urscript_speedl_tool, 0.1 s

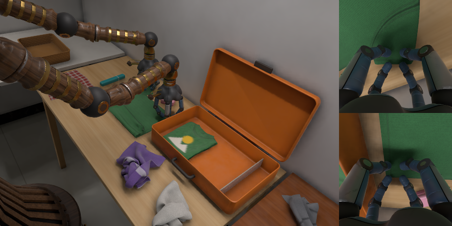R 63 826 1051, 5 100 -7, 12 6 99, 36, tips 0 -27 179, 28 0 178, 0 28 179, -27 0 179. L -56 827 1317, 0 100 0, -80 0 60, 36, tips 0 28 179, 28 0 179, 0 -27 179, -27 0 179. Base. Camera 850, 5 61 79, 100 -8 0

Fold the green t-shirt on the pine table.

speedl(in_tool([0.001, 0.002, 0.005, 0.00, 0.00, 0.00]), a=5) # right
rq_move(208) # right
set_thumb([0.000, 0.000, 0.000]) # right
set_index([0.000, 0.000, 0.000]) # right
set_middle([0.000, 0.000, 0.000]) # right
set_ring([0.000, 0.000, 0.000]) # right
speedl(in_tool([-0.001, -0.002, 0.014, 0.00, 0.00, 0.00]), a=5) # left
rq_move(208) # left
set_thumb([0.000, 0.000, 0.000]) # left
set_index([0.000, 0.000, 0.000]) # left
set_middle([0.000, 0.000, 0.000]) # left
set_ring([0.000, 0.000, 0.000]) # left
set_base([0.000, 0.000, 0.00])
